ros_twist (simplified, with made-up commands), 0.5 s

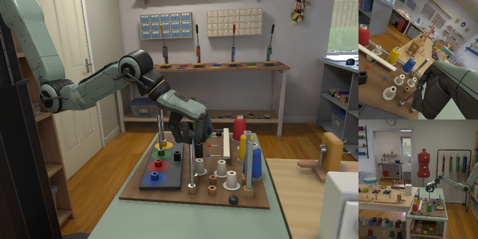R 677 -64 991, 8 1 -100, 99 8 8, 0, tips 22 42 128, 25 66 131, 8 53 79, -14 50 71. Camera 846 -699 1282, -30 90 -31, 95 30 -4

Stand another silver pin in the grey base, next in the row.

twist: {linear: {x: -0.104, y: 0.037, z: 0.077}, angular: {x: 0.00, y: -0.01, z: 0.13}}
gripper: {position: 0.000}
thumb: {thumb_x: 0.000, thumb_y: 0.000, thumb_z: 0.000}
index: {index_x: 0.000, index_y: 0.000, index_z: 0.000}
middle: {middle_x: 0.000, middle_y: 0.002, middle_z: -0.004}
ring: {ring_x: 0.000, ring_y: 0.003, ring_z: -0.008}
